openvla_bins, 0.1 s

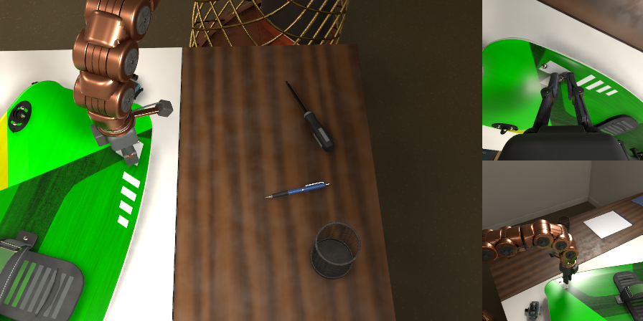R -227 -14 1151, 1 45 90, 41 82 -41, 15. Camera 1082, -1 -46 -89

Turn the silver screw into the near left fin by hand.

128 128 128 127 108 91 39
